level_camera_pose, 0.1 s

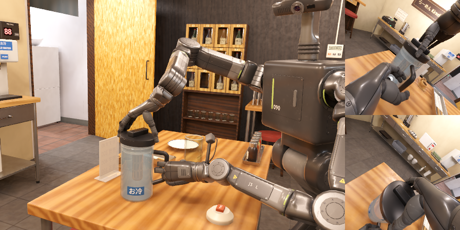R -104 273 948, -2 100 2, -97 -2 25, 96, tips 16 -17 121, 21 114 119, 4 112 123, -13 107 122, -28 103 103. L -3 369 946, -34 29 90, 94 0 35, 30, tips 15 -24 124, 24 -69 125, 6 -69 125, -10 -40 66, -21 -39 60. Base. Camera 483, 1 20 98, 100 -4 0
R474568487498600502403498525096t500500500i500500500m500500500r500500500l500500500 L499592486466529590594500535030t500500500i500500500m500500500r500500500l500500500 B500500500

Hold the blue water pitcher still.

R474569487502600501403502525096t496525503i497473506m502481503r502491502l500501500 L499592487466529590594500535021t500494500i500504500m500504500r500500501
